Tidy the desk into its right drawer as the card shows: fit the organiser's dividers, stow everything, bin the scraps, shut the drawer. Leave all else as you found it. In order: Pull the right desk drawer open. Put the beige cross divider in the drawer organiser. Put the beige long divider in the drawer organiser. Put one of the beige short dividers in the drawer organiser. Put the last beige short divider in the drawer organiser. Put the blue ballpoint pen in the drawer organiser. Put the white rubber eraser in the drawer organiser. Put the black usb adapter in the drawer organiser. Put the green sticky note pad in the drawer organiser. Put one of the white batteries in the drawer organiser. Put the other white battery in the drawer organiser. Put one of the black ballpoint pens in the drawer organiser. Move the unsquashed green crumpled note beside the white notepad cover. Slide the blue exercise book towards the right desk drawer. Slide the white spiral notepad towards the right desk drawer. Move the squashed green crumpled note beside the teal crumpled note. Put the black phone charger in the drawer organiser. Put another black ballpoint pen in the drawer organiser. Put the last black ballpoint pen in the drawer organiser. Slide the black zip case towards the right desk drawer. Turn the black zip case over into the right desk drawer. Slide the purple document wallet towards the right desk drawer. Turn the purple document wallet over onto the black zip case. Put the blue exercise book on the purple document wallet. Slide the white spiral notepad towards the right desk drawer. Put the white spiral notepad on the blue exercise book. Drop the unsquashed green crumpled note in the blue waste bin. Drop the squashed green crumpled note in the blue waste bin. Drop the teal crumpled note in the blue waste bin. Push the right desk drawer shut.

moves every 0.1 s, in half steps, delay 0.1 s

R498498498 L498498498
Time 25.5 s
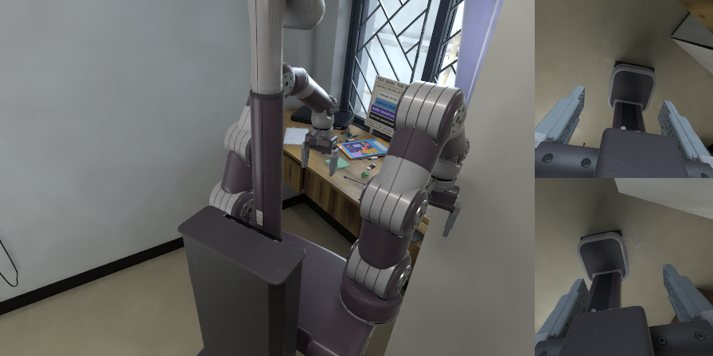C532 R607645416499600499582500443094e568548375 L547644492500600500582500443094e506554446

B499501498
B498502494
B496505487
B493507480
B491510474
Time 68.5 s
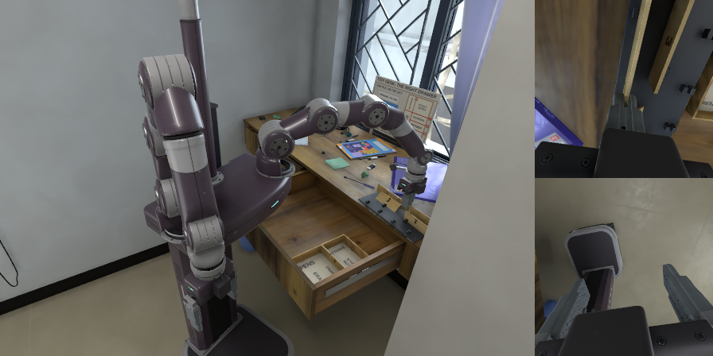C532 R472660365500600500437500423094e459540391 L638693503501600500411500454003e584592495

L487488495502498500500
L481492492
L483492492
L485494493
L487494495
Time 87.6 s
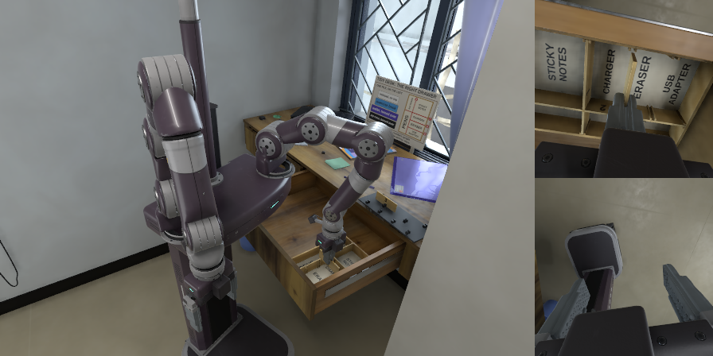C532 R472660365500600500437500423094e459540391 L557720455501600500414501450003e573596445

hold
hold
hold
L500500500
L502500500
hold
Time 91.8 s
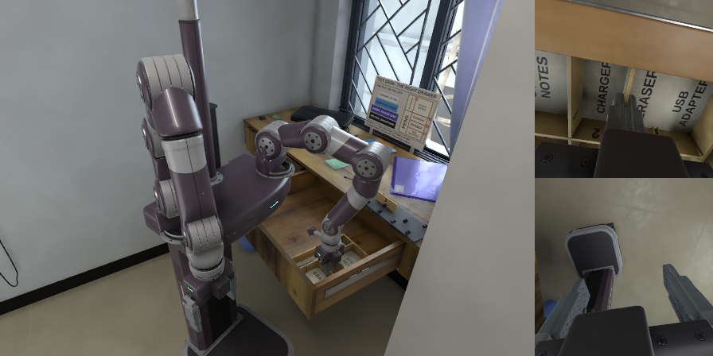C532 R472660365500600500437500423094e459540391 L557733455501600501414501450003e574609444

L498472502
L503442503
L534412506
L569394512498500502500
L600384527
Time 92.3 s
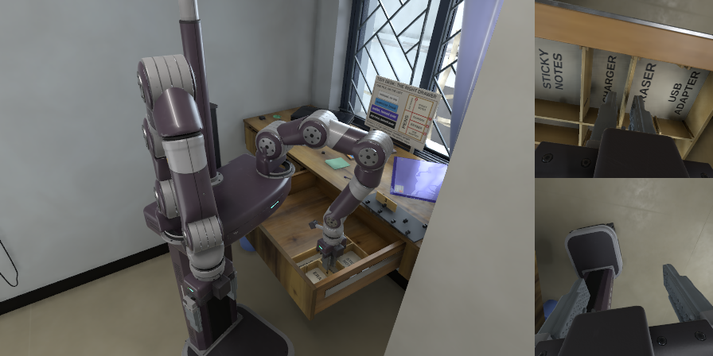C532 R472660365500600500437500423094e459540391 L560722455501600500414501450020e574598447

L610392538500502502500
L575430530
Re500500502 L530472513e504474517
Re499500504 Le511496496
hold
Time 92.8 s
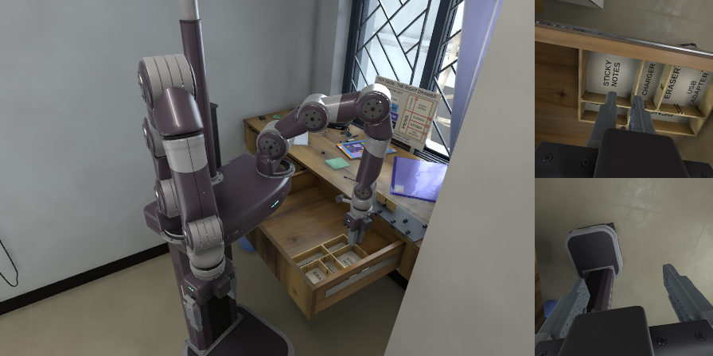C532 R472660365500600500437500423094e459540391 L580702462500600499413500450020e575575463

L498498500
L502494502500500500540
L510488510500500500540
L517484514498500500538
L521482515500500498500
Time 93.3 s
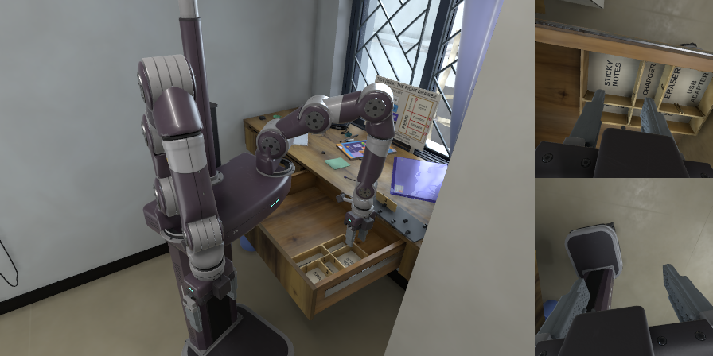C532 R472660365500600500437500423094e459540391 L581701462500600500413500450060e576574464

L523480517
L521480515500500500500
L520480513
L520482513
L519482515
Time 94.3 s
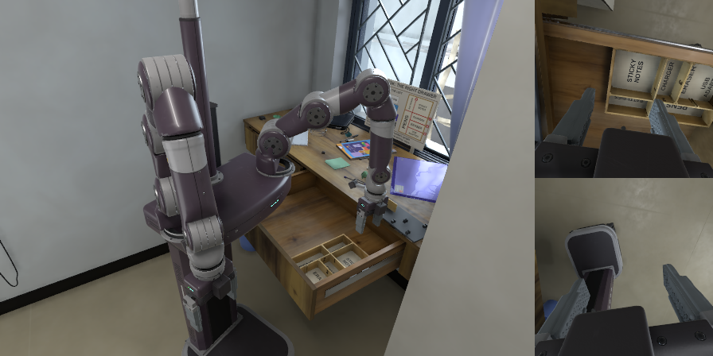C532 R472660365500600500437500423094e459540391 L593691470500600499413500451070e575567473

L587438633500502500500
L578446653
L559464665
L538478667
L517488615504502499500
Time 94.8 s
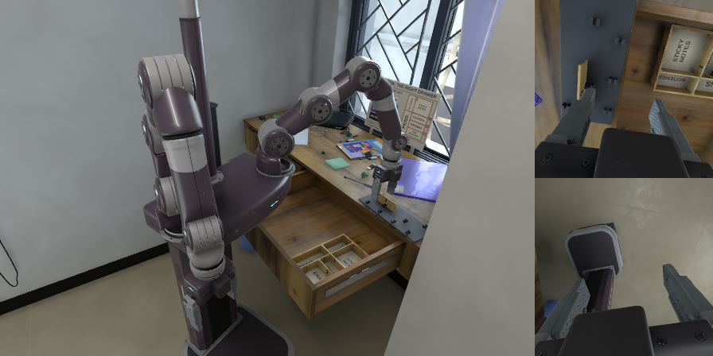C532 R472660365500600500437500423094e459540391 L613678504500600498412499452070e573564497

L504494546
L499498506
hold
hold
hold
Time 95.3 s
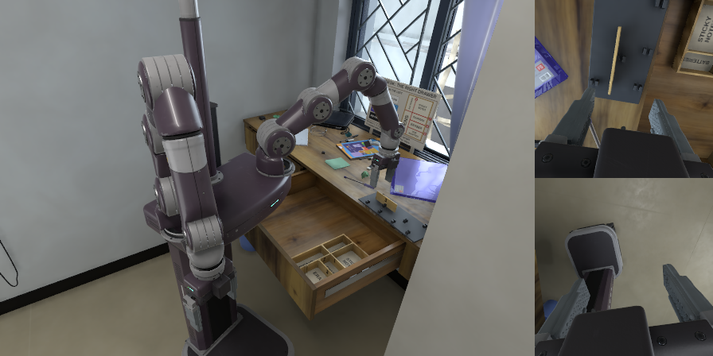C532 R472660365500600500437500423094e459540391 L615676519500600500412500453070e572566505

L513522497500500500460
L527546490500500500460
L534556487500500500460
L531552489500500500486
L518532492
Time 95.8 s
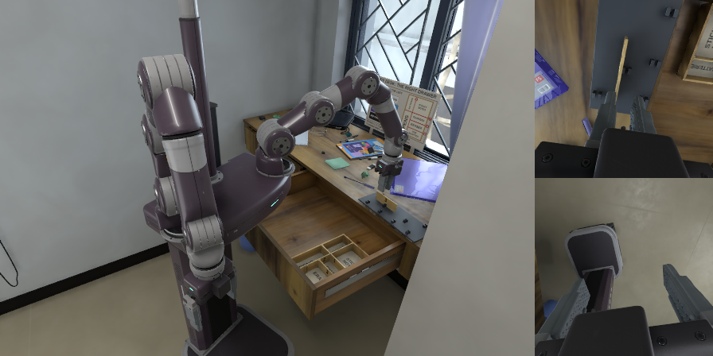C532 R472660365500600500437500423094e459540391 L620684517500600500412500453021e577574504

hold
hold
L496496499
hold
hold
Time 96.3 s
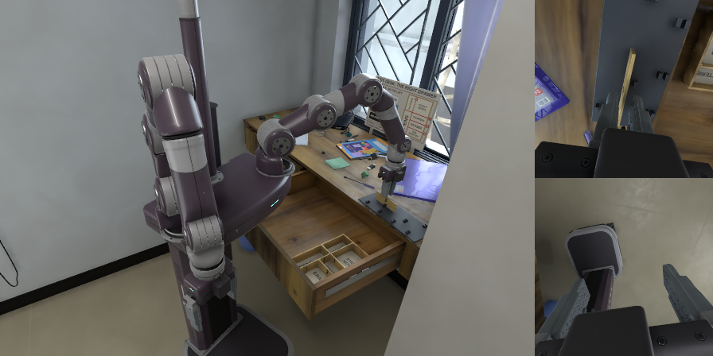C532 R472660365500600500437500423094e459540391 L623689516500600500412500453017e580578504

hold
hold
hold
L496512499
L496528499
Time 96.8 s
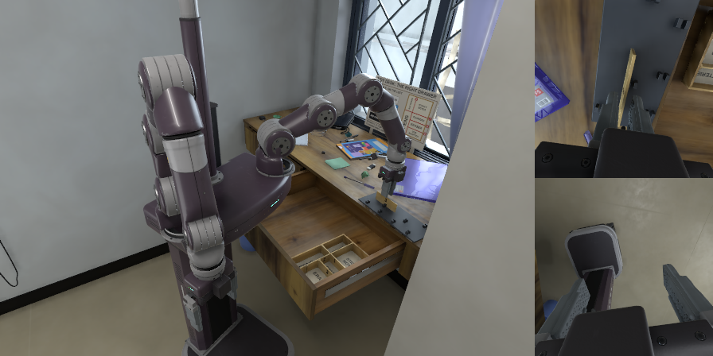C532 R472660365500600500437500423094e459540391 L623689516500600500412500453017e580578504

L496534499
L496530499
L498516500
hold
hold
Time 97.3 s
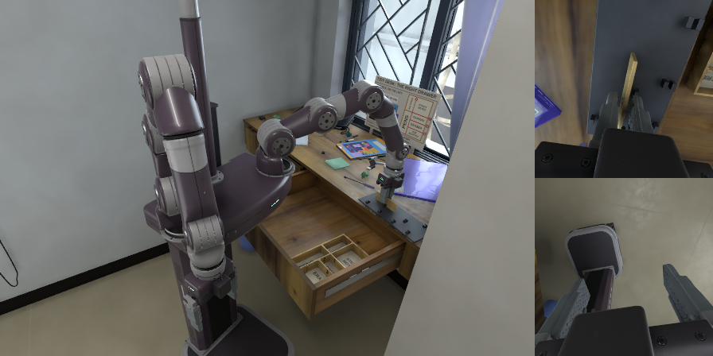C532 R472660365500600500437500423094e459540391 L622696516499600500412499453017e582584505

L496496499500500498483
hold
L498498500
hold
hold
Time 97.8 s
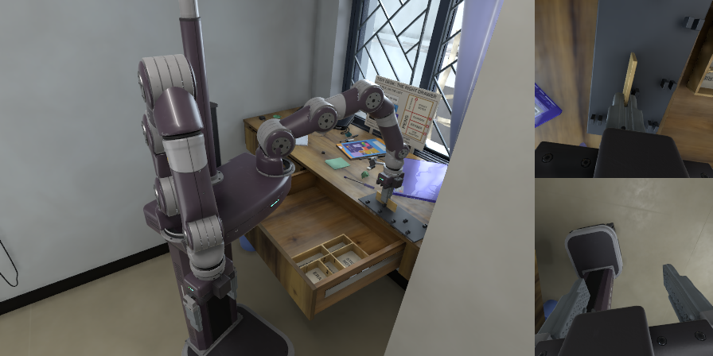C532 R472660365500600500437500423094e459540391 L622696516500600500412500453003e582583505

hold
L498462500
L495426497
L475420482500500502500
L452438460499500504500
L426466436501500506500
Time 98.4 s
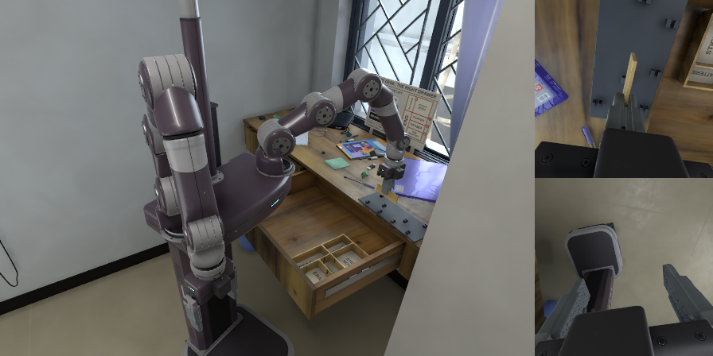C532 R472660365500600500437500423094e459540391 L619683514500600500412500453003e578574503

L406490419500500508500
L393500410500500508500
L391502410498498508500
L392502408498498508500
L396502408498500508500
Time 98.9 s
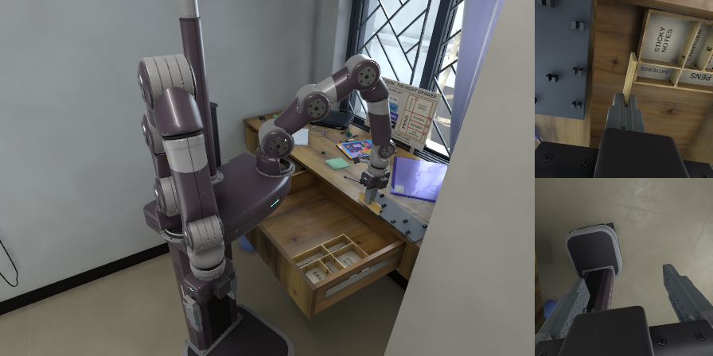C532 R472660365500600500437500423094e459540391 L595682492495600501412496452003e571561491

L402504400501500504500
L411506394
L421508390500498500500
L425510390499498496500
Re500500498 L417510407497498493500e448504414
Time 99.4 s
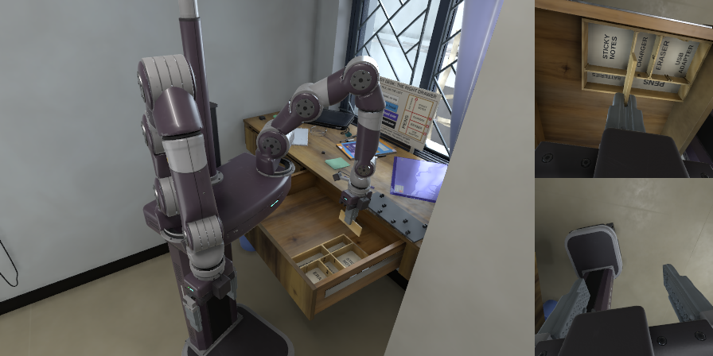C532 R472660365500600500437500423094e459540391 L572684465494600503413496451003e565558469

L407508432497498493500
L408514452497498495500
L416524464497498497500
L426542475497498497500
L455558483
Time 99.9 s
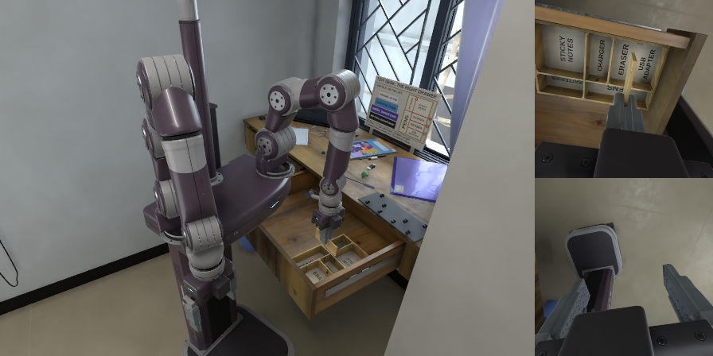C532 R472660365500600500437500423094e459540391 L549690449500600501414501449003e547562452

L481576492
L497584497
L500582500
L500562500
L498546502
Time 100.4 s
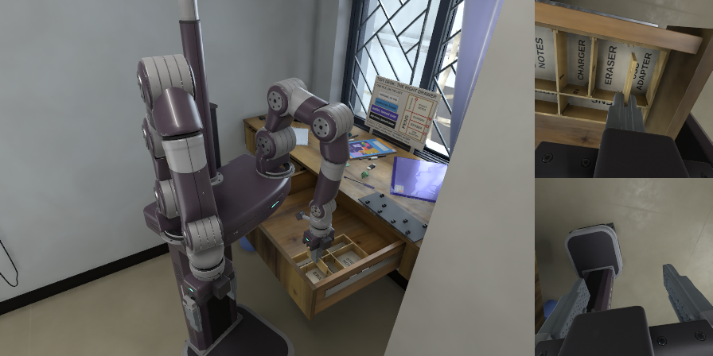C532 R472660365500600500437500423094e459540391 L545711448500600501414500449003e544582447

L498540502
L500538502
L500524500
L500510500
Le436504565
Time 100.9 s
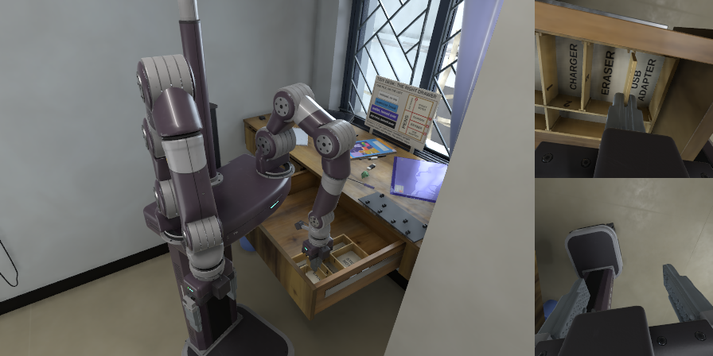C532 R472660365500600500437500423094e459540391 L545720447500600500414500449003e547593445

hold
Le436502565
Le436502565
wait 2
L497504503491500494500
L497508503484500490500
L498510502
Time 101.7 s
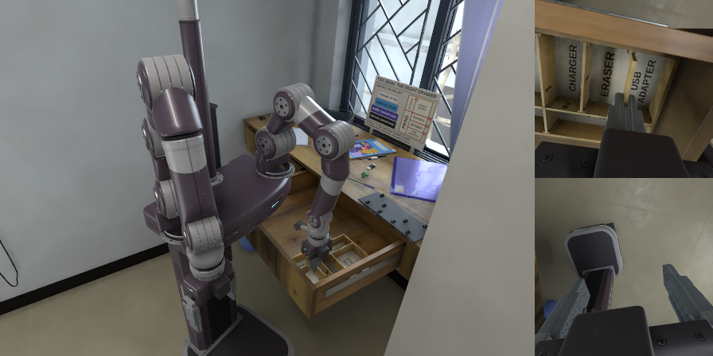C532 R472660365500600500437500423094e459540391 L544720448503600497414500449003e547593445

L498510502
L500508502
L502504502
L503502503
L501502504
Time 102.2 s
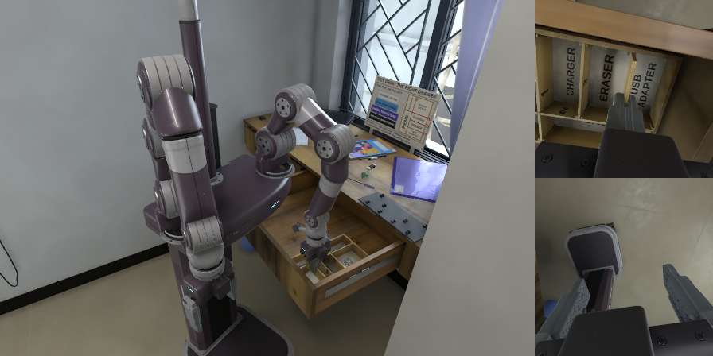C532 R472660365500600500437500423094e459540391 L545723448504600493414500449003e547596446

L497502505498502500500
L493502505500504500500
L495502503504502501500
L498502502507500504500
L498504502507498504500
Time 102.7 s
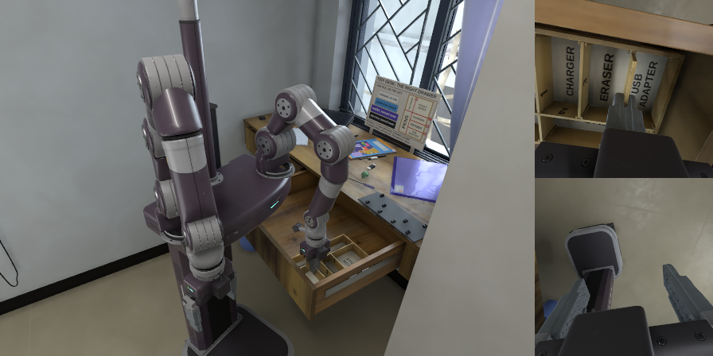C532 R472660365500600500437500423094e459540391 L544723448504600495413501450003e548597446

L500502502503498503500
L502502502502496502500
L502500502502496502500
L500502500504500501500
L500504500
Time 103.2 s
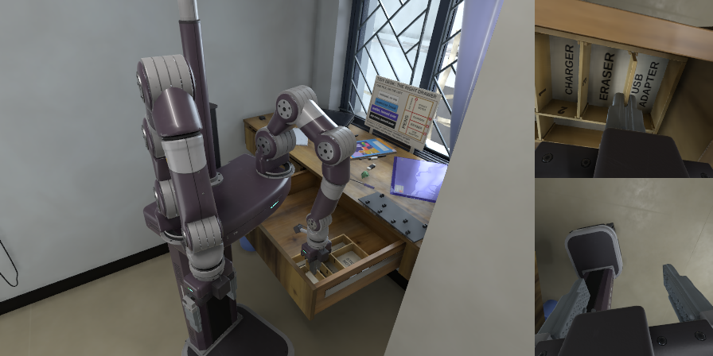C532 R472660365500600500437500423094e459540391 L544724448501600498414500449003e548598445

L500502500502502500500
L500500500
hold
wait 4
L502500502
hold
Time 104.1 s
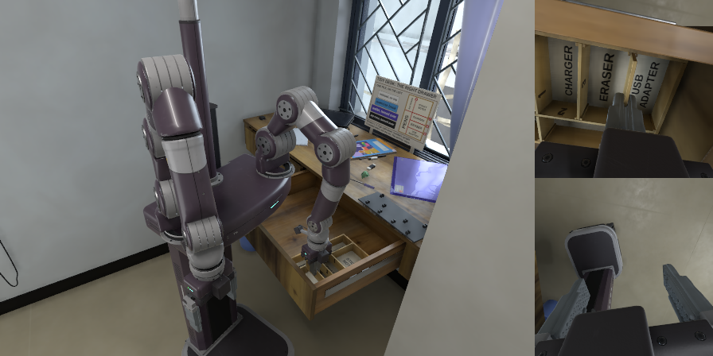C532 R472660365500600500437500423094e459540391 L544725448501600499414500450003e548598444

L500498502
hold
hold
L500510502
L500522502502498500500
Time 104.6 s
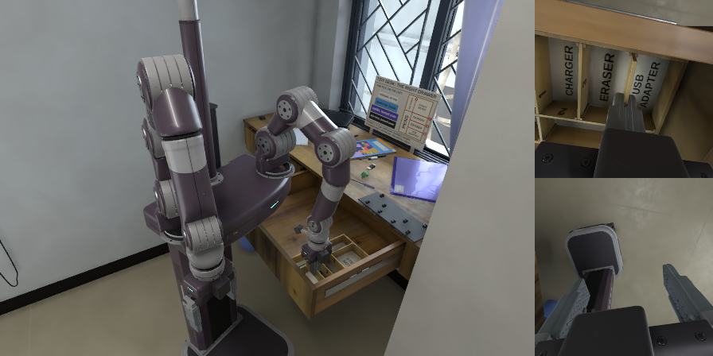C532 R472660365500600500437500423094e459540391 L545725448501600499413500450003e548598444

L500528502
L500526500500500500500
L500520500
L500514502
L500510502
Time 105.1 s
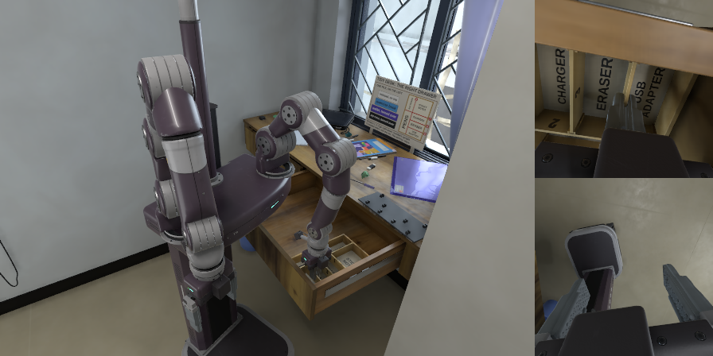C532 R472660365500600500437500423094e459540391 L545732448500600500414501449003e549605443

L500508500
hold
hold
hold
L500502500500500500517
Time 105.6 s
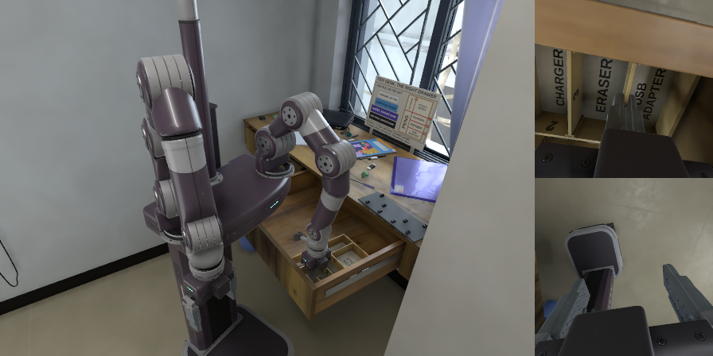C532 R472660365500600500437500423094e459540391 L545733448501600500414501449003e549606443

L500496500
L500472502
L507442506500498500500
L538420523500484502500
L573408548498468502500
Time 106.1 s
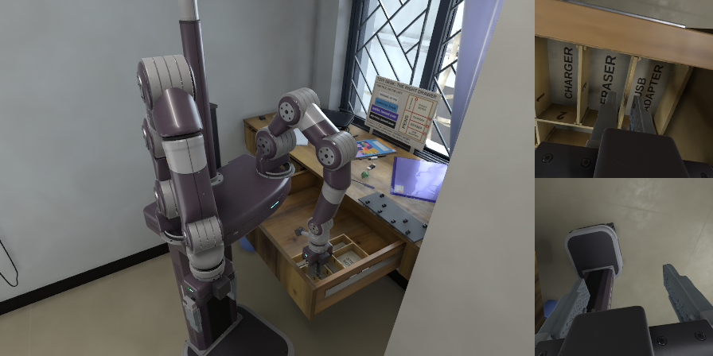C532 R472660365500600500437500423094e459540391 L546725449501600500415501448020e549600444

L592404581498458502500
L590402607500452502540
L573400631502450500540
L548400642504450501540
L517400650504450501534
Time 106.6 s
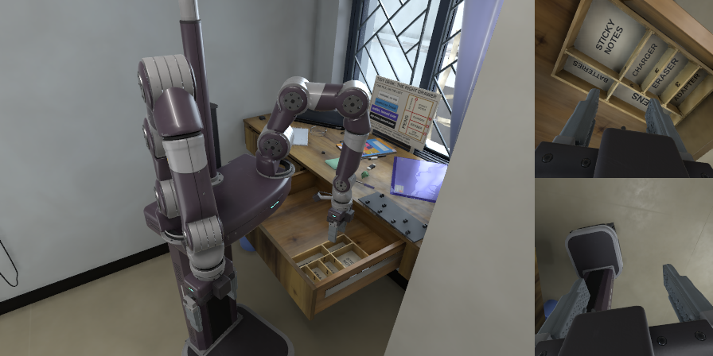C532 R472660365500600500437500423094e459540391 L567700475500600497442498419073e562575473

L498406643506454501500
L491440592506472501500
hold
L503492505
hold
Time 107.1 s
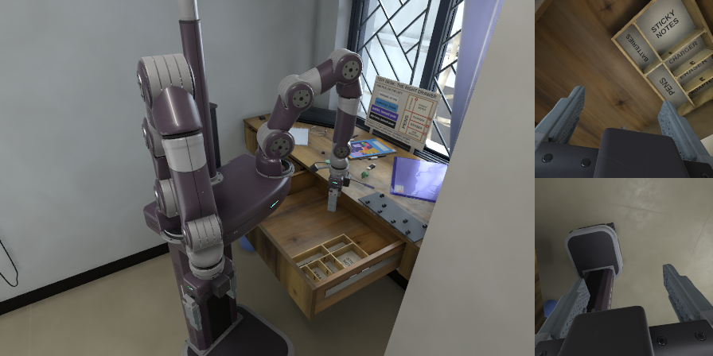C532 R472660365500600500437500423094e459540391 L566685498500600499465499406094e560558497

L502496500
B494503500
B484508500
B472514499
B461520499
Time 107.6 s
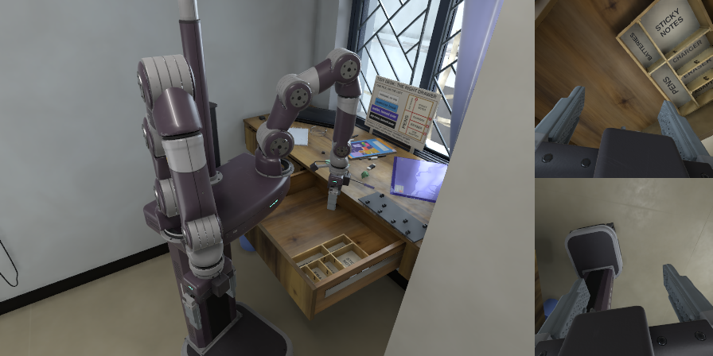C532 R471661368500600500437500423094e458540394 L566684501500600500465500407094e558558499

B453524499
B447526499
B443528499
B443529499
B444528499
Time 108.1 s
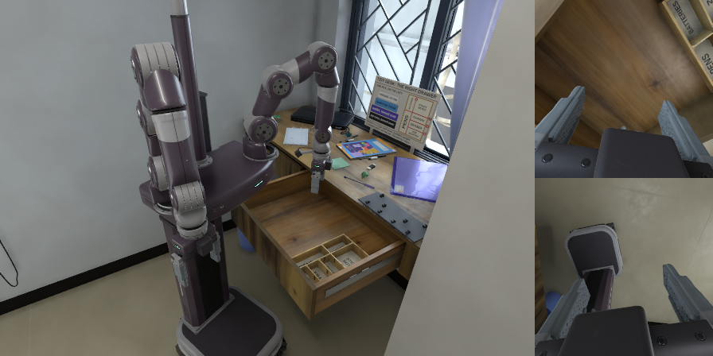C532 R457660397500600500436500423094e446540420 L553684530500600500464500407094e546558525

B448526499
B455523499
B463519499
B474513499
B486507500
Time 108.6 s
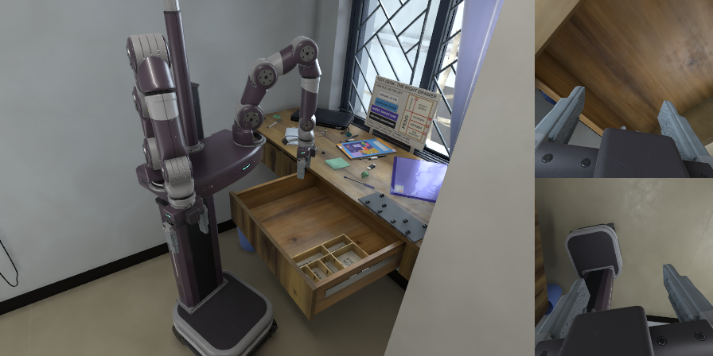C532 R446660423500600499436500423094e435540446 L542684555500600499464499407094e535558551

B495505498
B500511492
B501523483
B501535474
B500546466
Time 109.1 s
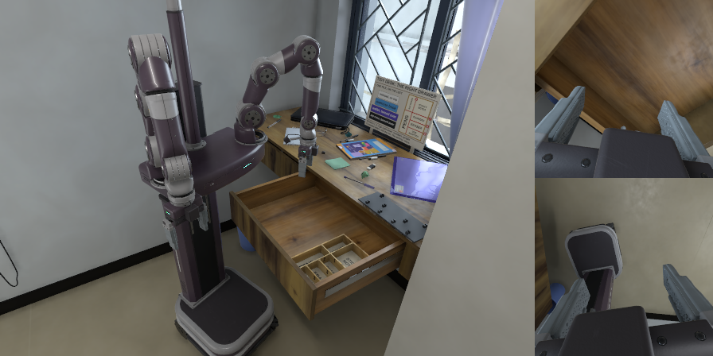C532 R446661427500600500433501425094e434540453 L547684556500600501461501408094e537558555

B500554461
B501560457
B502564453
B502565452
B501564453
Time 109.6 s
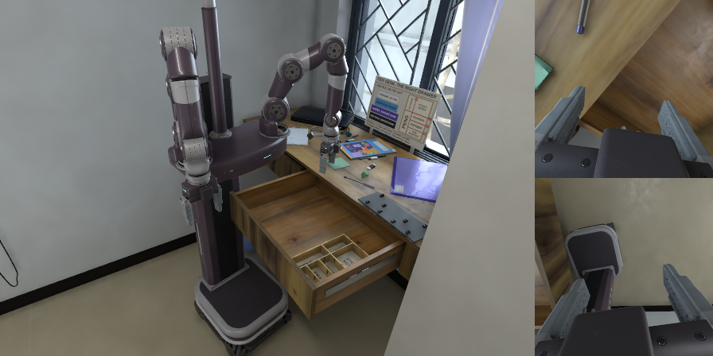C532 R454660451500600500423500437094e445540476 L573684563500600500447500415094e562558562

B501559457
B501552462
B500544468
B500533476
B500521484
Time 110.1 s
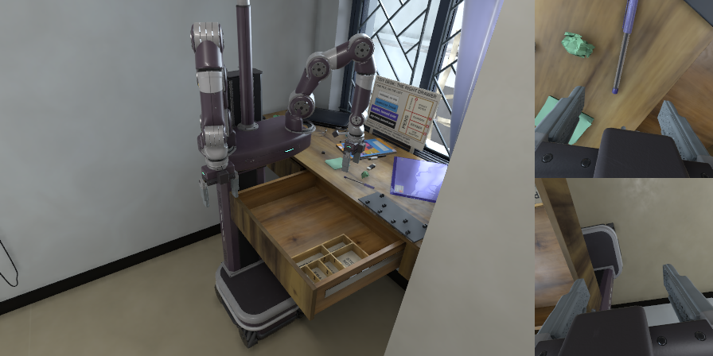C532 R464660471500600500415500448094e459540498 L598685565499600500436499424094e587558565

B500509493
hold
hold
hold
hold
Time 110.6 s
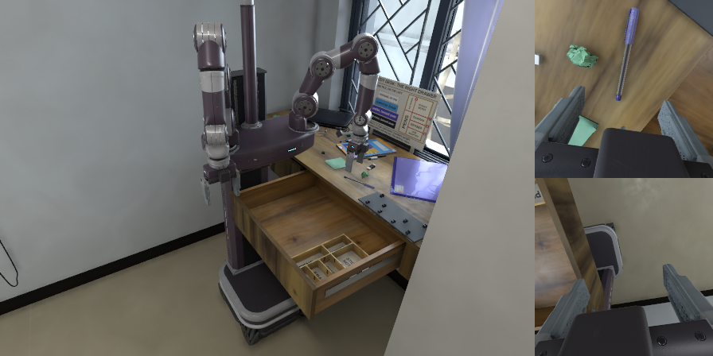C532 R464660472500600500414500450094e462540501 L600684564500600500434500425094e592558565

hold
hold
hold
hold
L523522481500500500460
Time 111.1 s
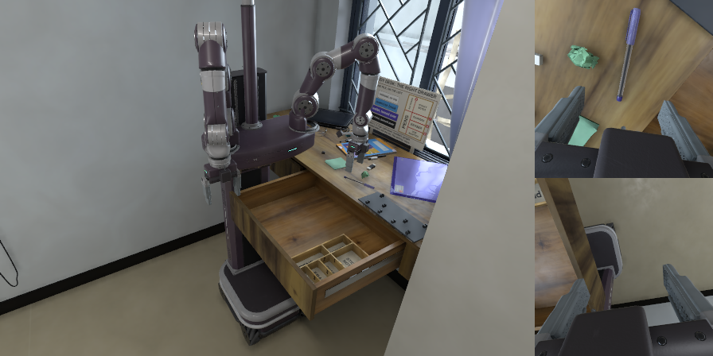C532 R465660473500600500414500450094e462540501 L601684564500600500434500425094e592558565

L545542463500498498460
L538534470500498498460
L515510489500500500471
hold
hold
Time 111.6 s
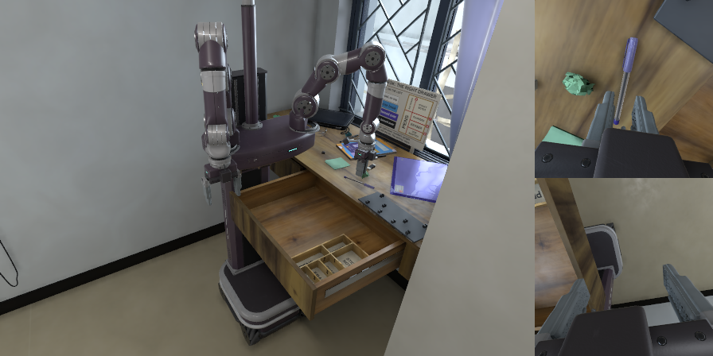C532 R465660473500600500414500450094e462540501 L607691559499600501434500424025e598564560

hold
hold
hold
L500520500
L500542500
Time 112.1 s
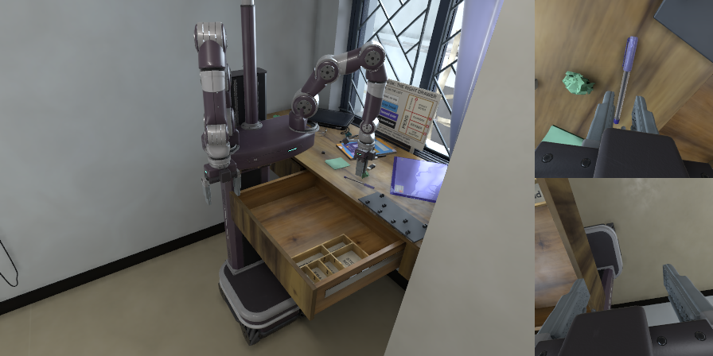C532 R465660473500600500414500450094e462540501 L607691559500600500434500424025e598564561

L498550502
L498546502498500498500
L500530500
L498514500
hold
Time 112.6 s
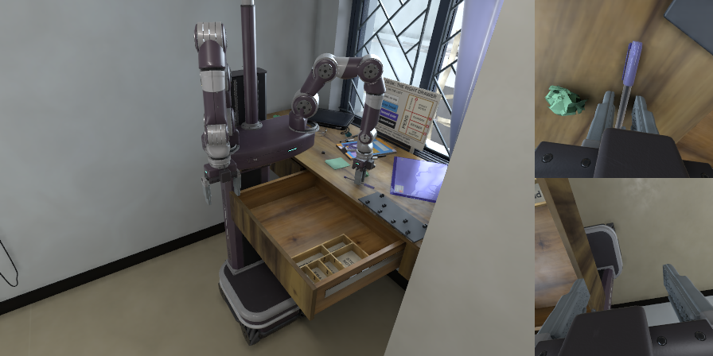C532 R465660473500600500414500450094e462540501 L607702559500600500434500424025e598575561

hold
L500498500
L500498500500500500475
hold
L498500502
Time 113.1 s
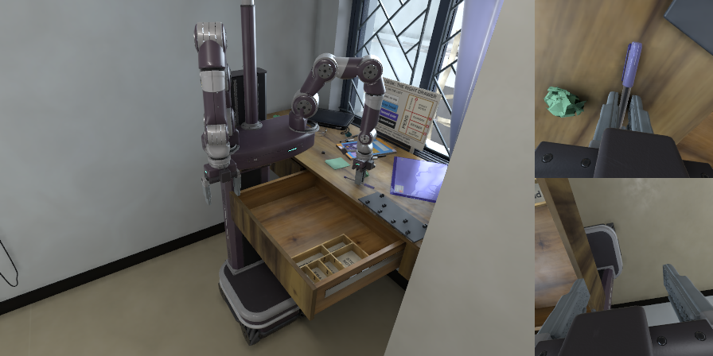C532 R465660473500600500414500450094e462540501 L607702559501600500434500424008e598576561

L498500502
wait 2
L498462502
L498430500502500502500
L495436493501504506500
L491464486502510509500
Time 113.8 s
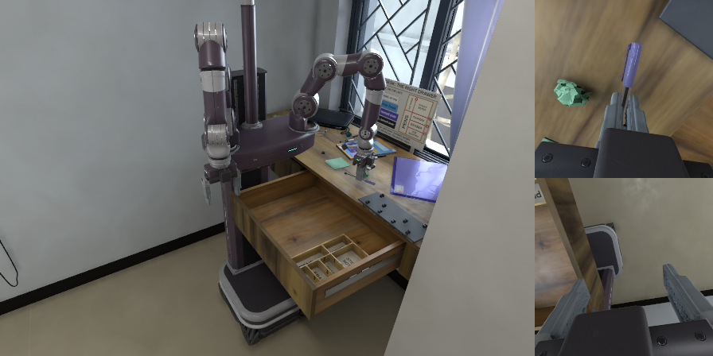C532 R465660473500600500414500450094e462540501 L607695559500600500434500424008e598569561

L491480484502512509500
L488482483502512509500
L482482481500512510500
L479484475500518508500
L466488441499540506500
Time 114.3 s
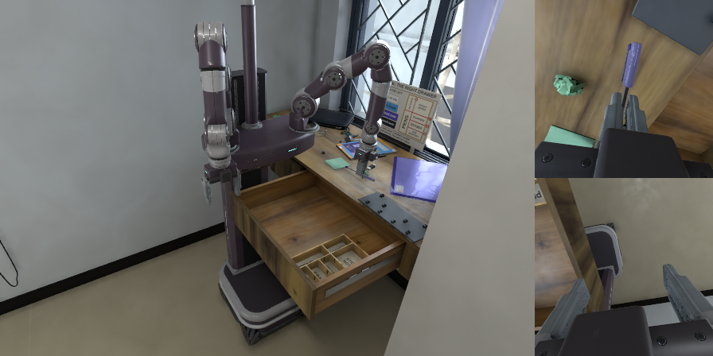C532 R465660473500600500414500450094e462540501 L605688554493600503427496431008e601562555

L450494404498564502500
L436498387496576499500
L425498387496582499500
L417498397496582501500
L411498406494578501500
